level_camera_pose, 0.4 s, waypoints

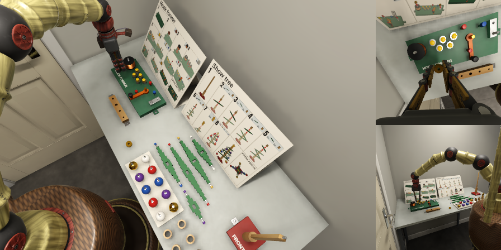R -311 766 704, 0 100 -1, 32 -1 -95, 24. Base. Camera 877, 1 89 46, 100 -1 0
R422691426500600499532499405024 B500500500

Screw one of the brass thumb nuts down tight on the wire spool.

R427692445500600500532500405000
